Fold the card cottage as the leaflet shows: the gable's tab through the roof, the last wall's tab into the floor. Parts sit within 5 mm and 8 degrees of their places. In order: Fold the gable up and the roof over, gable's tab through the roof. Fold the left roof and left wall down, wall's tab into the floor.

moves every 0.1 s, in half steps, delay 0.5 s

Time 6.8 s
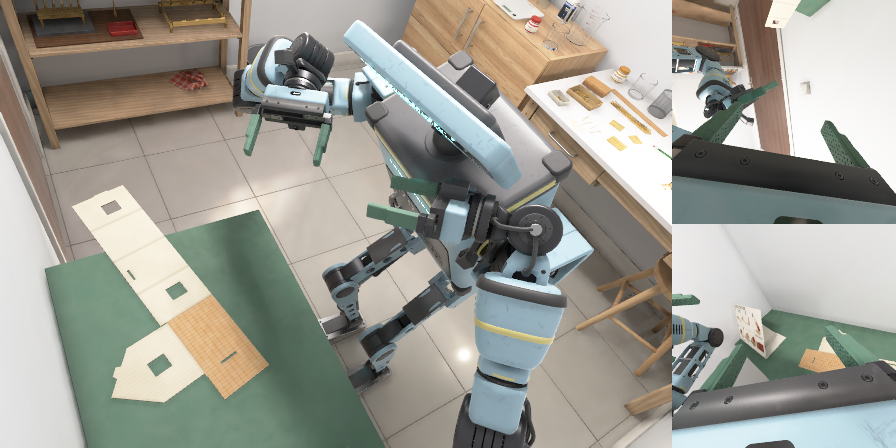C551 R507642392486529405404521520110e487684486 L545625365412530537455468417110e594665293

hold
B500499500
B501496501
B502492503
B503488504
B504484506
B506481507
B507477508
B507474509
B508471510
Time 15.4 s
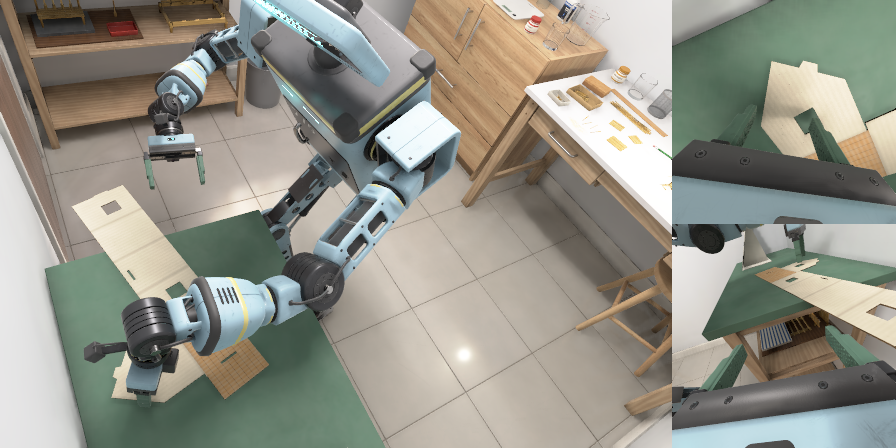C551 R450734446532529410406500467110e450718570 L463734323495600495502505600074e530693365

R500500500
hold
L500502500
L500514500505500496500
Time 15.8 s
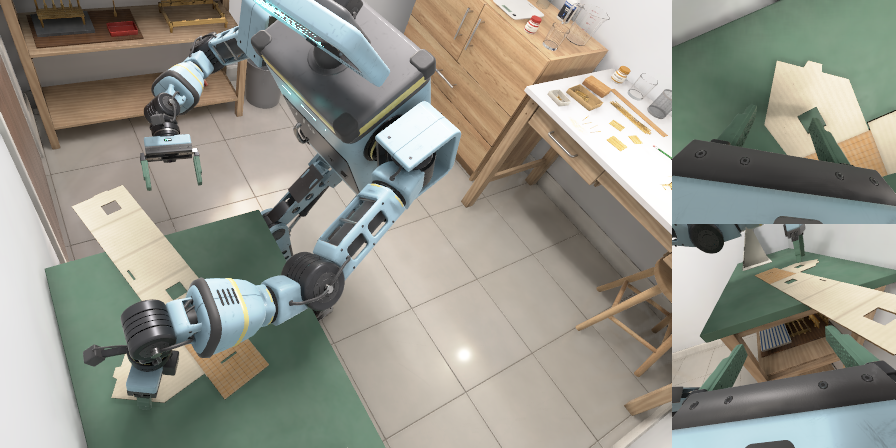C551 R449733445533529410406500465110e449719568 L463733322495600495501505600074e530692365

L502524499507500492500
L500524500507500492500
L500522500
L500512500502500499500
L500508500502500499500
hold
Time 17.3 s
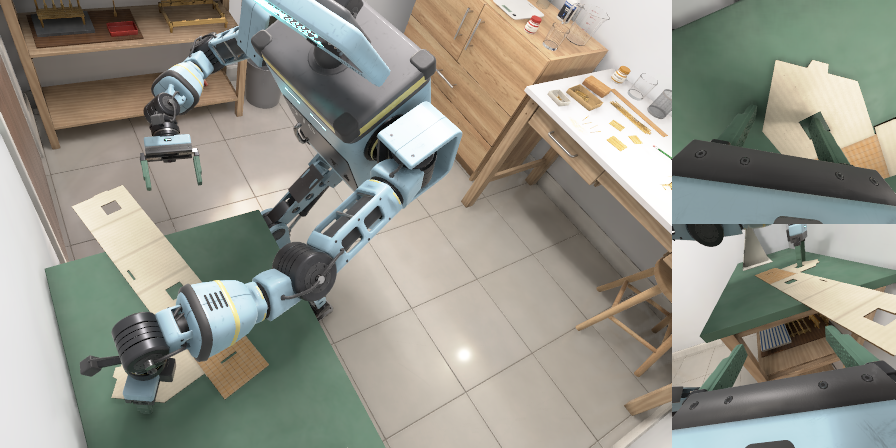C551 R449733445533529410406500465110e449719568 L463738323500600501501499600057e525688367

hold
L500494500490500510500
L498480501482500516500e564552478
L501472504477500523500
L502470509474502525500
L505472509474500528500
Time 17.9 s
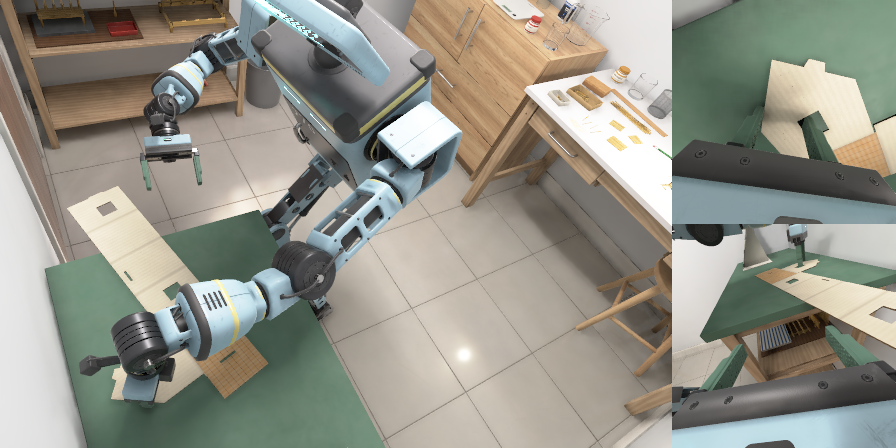C551 R449733445533529410406500465110e449719568 L463738322500600501501499600054e525688367

L506472508474500528500
L508474507474500525500
L506478508477502523500
L504488505485502514500e522528509
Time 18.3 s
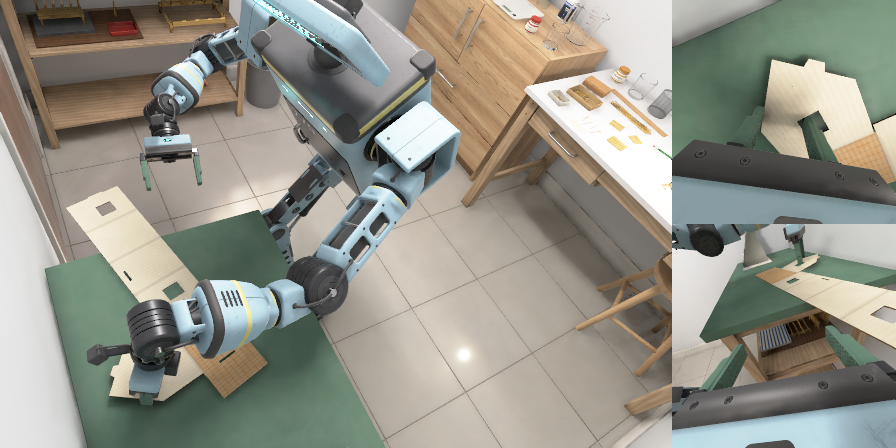C551 R449733445533529410406500465110e449719568 L463733323488599488500512599054e538699363

L499504498500500497500e487512513
L495518491513500485500
L491524489520500477500
L493530491525498473512
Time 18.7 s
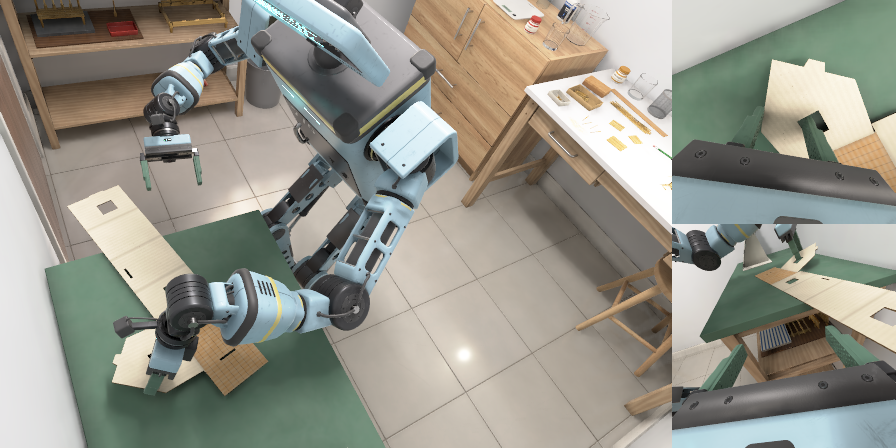C551 R449733445533529410406500465110e449719568 L464727324468590469496531595054e550707362

L495534494526498472500
L498528494521500479500
L499514498510500490500
hold
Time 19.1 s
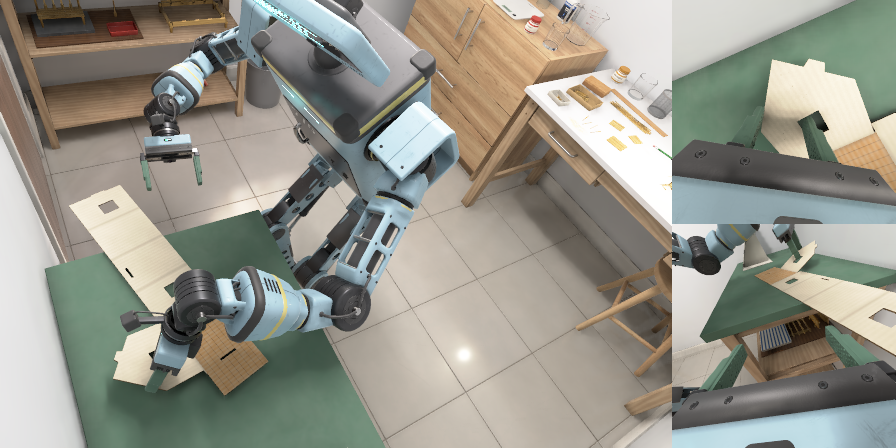C551 R449733445533529410406500465110e449719568 L464729324473593474498526597054e544705363

hold
hold
hold
hold
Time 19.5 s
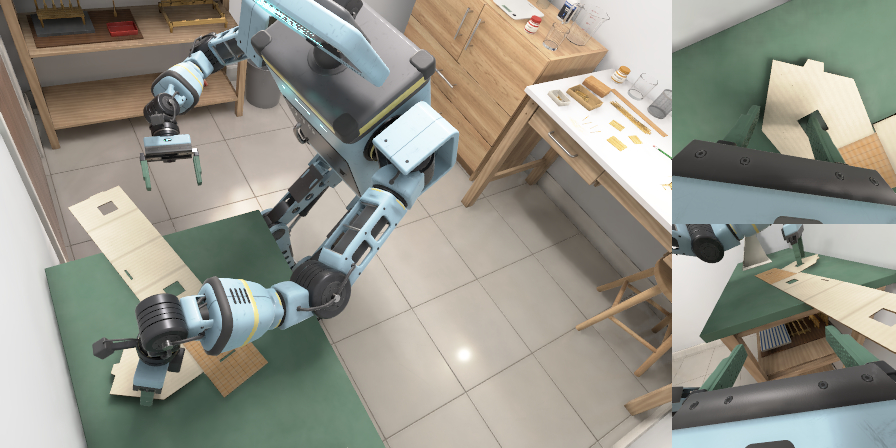C551 R449733445533529410406500465110e449719568 L463735323490599491501509600066e533697365

R495524491 L500506500503498500500
R490550480500498500500 L498512501504496499477
R480562465
R473556452
R468528442
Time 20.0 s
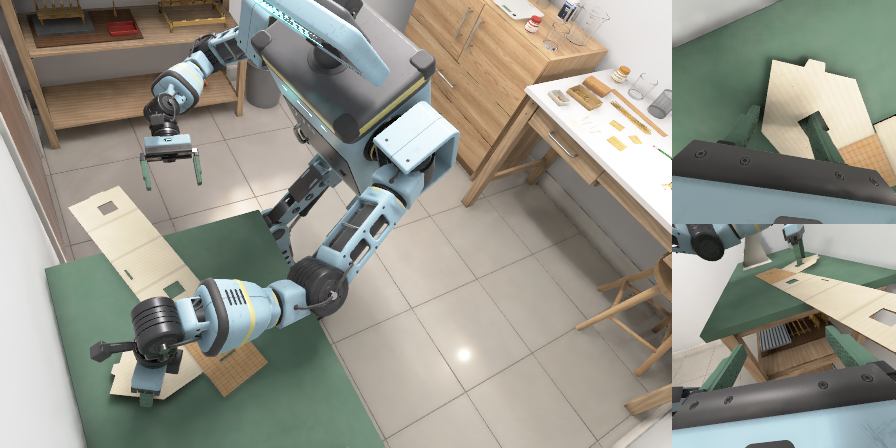C551 R449733445533529410406500465110e449719568 L463735323490599491501509600066e534698365

R464494440
R474456457 L500494500494502505500
R493428480 L501486502487502513500
R512412496500502500500 L505480506480504520500
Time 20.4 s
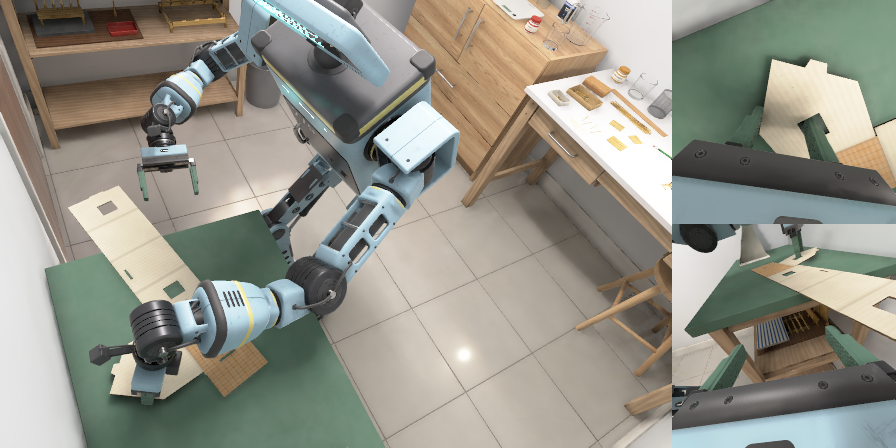C551 R445745438534529411407500464110e451727559 L463737323491599493499507600054e533697365

R529408498500504500500 L507474510476506524500
R550416489 L510474513472506526500
R567426476 L511472514474506528500e570542496
R580436466501500502500 L511476517474508528500e566542504
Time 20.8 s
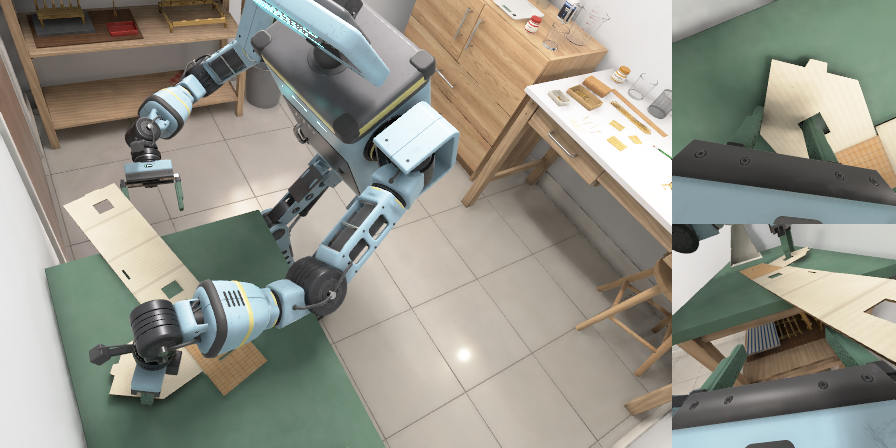C551 R440740429534529411407500464110e445726550 L463736323488599490499510599054e536700365

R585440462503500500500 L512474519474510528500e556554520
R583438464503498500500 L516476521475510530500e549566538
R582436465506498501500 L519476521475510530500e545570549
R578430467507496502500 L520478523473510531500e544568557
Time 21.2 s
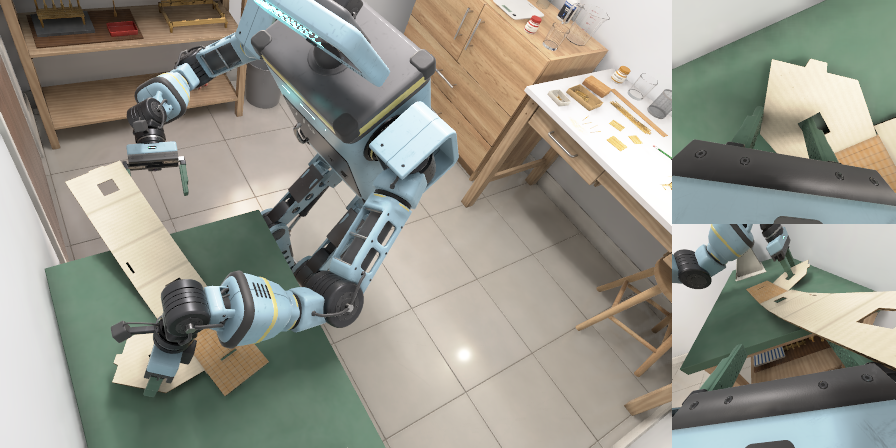C551 R447722427532530410406500466110e440722550 L464730325471592473499528596054e549710364

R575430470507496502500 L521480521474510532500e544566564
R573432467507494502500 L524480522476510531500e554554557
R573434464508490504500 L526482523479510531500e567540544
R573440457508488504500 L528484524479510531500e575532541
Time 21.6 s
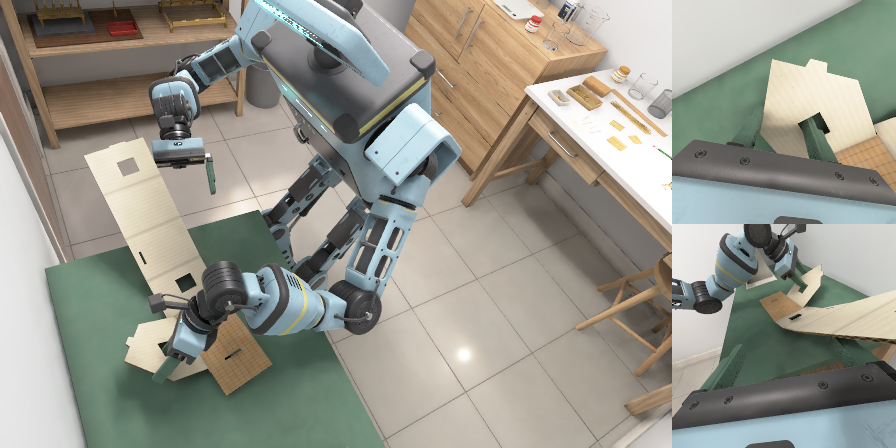C551 R465708419532531411406500466110e439725534 L468724329451577460498544590054e560722370

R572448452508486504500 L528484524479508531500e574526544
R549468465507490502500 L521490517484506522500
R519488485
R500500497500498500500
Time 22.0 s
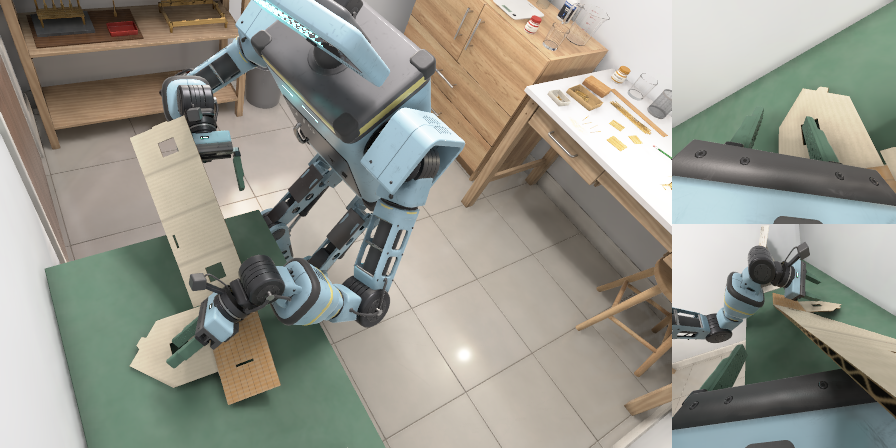C551 R480693412535537414407500463110e437721510 L473720334432556453492559581052e572734381

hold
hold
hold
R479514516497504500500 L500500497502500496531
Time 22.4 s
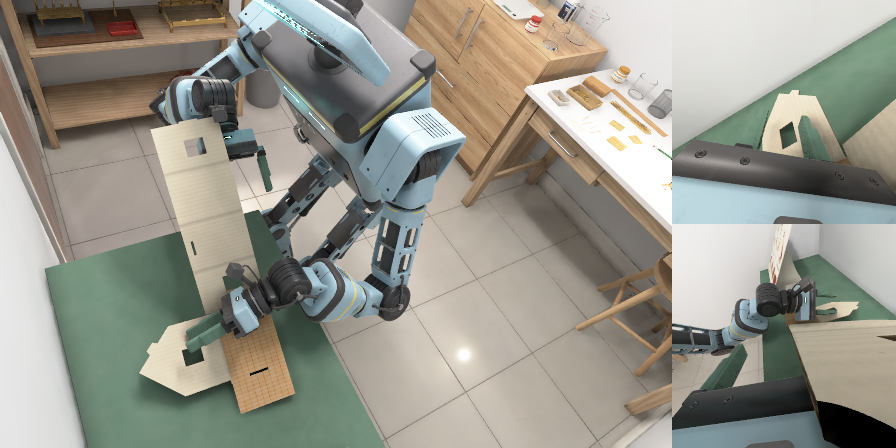C551 R492685404540543419410500456110e438714493 L478717337421536451485566573043e583737387

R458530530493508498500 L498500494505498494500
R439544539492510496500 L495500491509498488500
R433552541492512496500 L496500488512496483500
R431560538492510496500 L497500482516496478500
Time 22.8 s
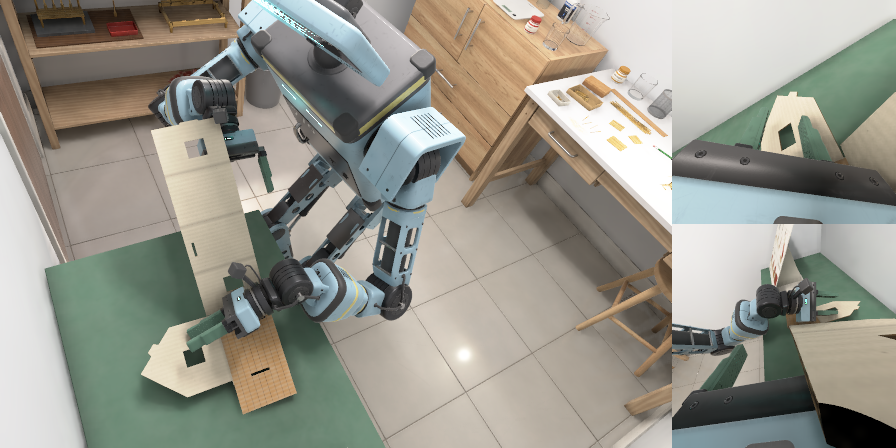C551 R492685404541542419411500455110e438714493 L478717337421536451485566573043e583737387

R430564534492506496500 L495500481519494475500
R429566529493504498500 L497500480519494473500e453464455
R431564528493504498500 L497502480521494471500e454462457
R440552524 L497506480519494473500
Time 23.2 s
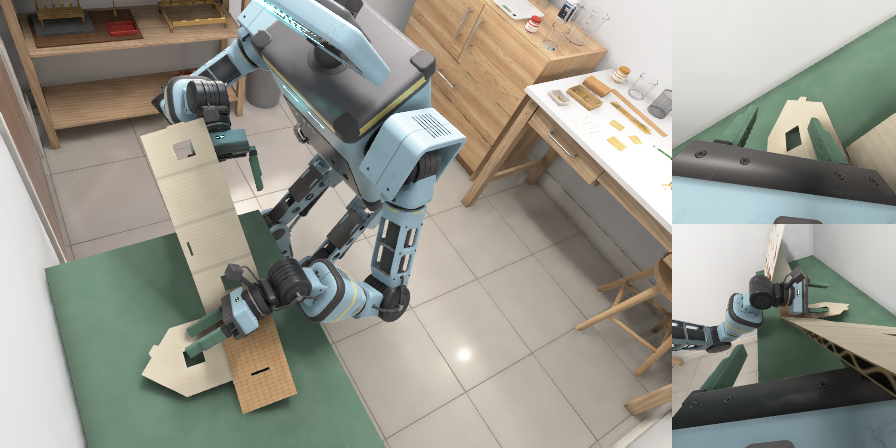C551 R481693411535538414408500462110e437721512 L477717335425545452489563577074e579735383

R452540519497502500500 L495510481520494474500
R473522511 L498514481520494474500
L498516481519494473500
L498520481519496473500
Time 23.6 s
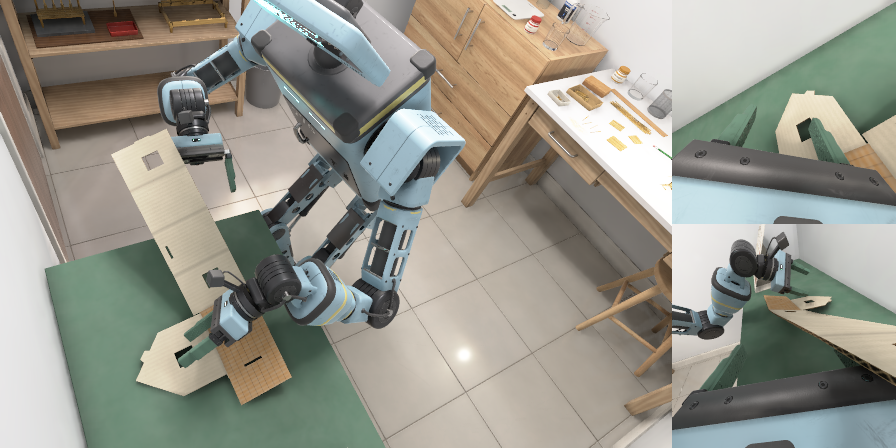C551 R468705417533533411406500465110e439724534 L476717332436563456496554584074e569728374

L498524481520496474500
L498526481520494474500
L499524483518494474500
L499520486516496478500
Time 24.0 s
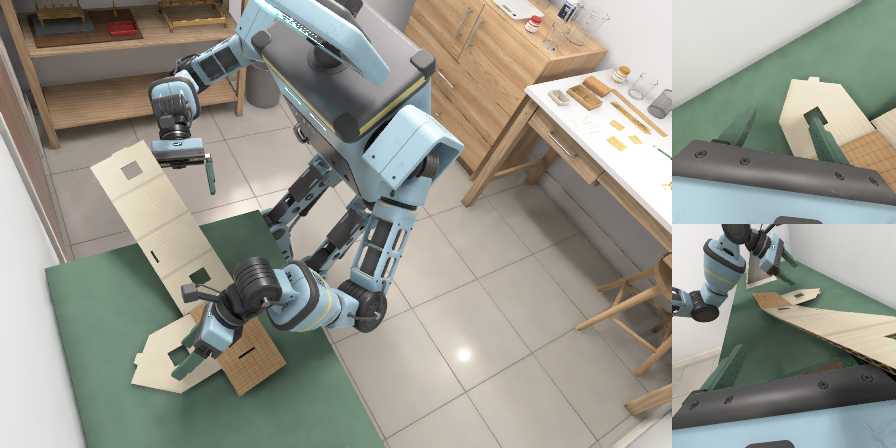C551 R460712421532531410406500466110e439723541 L476720328452580465502541591074e559721369

L499516488512496483500
L501508494507498490500
hold
L500500500
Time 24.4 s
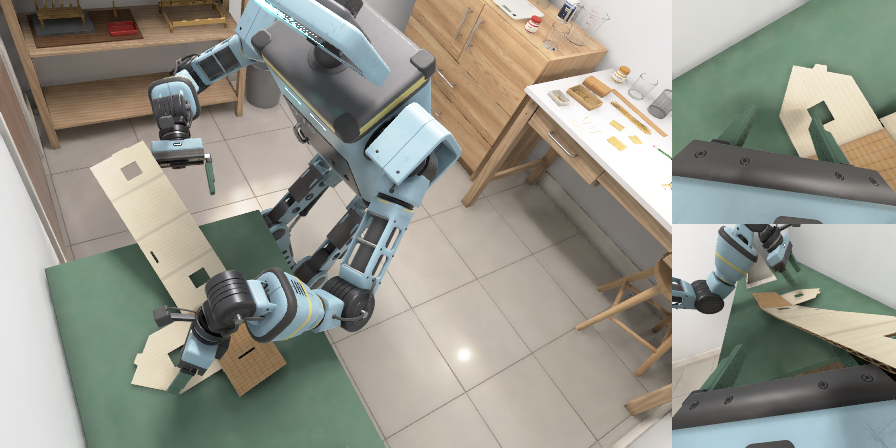C551 R460712421532531411406500466110e439723541 L475725324472593478505525597074e549713367

hold
R496502501 L498500501
R476516511499502498500 L491498512500498500500e497498500
R453530521 L486496524502498499500
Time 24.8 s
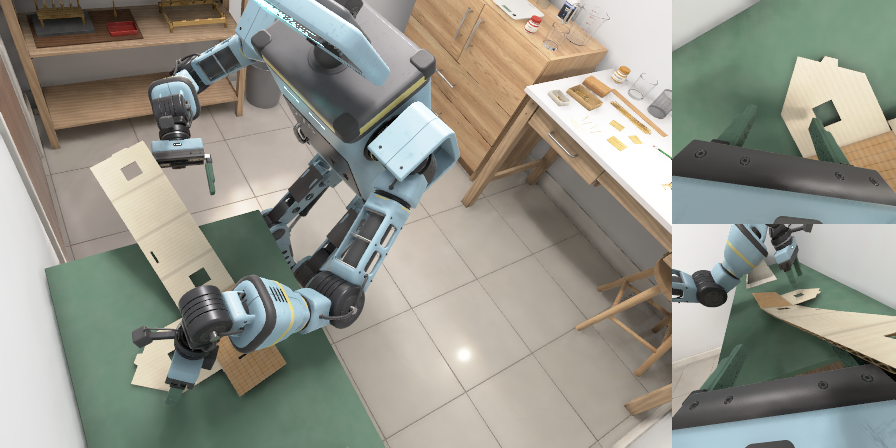C551 R460712421532531411406500466110e439723541 L475728322481597484506518598074e545710366

R440544526 L480496536
R435548527497500500500 L475500540502500499500
R446546524 L478506534502498496500
R458536517 L484508528
